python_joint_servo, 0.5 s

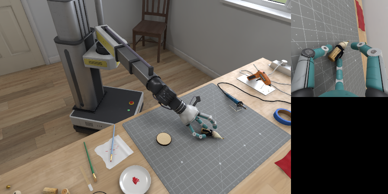R joints 47 149 149 43 -48 6, 754 -580 781, 83 -15 -54, 11 -90 42, 52, tips 0 -30 147, 36 21 147, -26 15 147. Torso joints 434. Camera 582 -1155 1437, -15 74 -66, 98 21 2
arm.servo_j([0.826, 0.149, 0.149, 0.749, -0.836, 0.104])
arm.gripper.move(0.052)
arm.move_thumb(0.000, -0.030, 0.147)
arm.move_index(0.036, 0.021, 0.147)
arm.move_middle(-0.026, 0.015, 0.147)
torso.move(0.434)

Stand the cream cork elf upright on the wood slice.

arm.servo_j([0.826, 0.149, 0.149, 0.750, -0.836, 0.103])
arm.gripper.move(0.042)
arm.move_thumb(0.000, -0.021, 0.147)
arm.move_middle(-0.021, 0.012, 0.147)
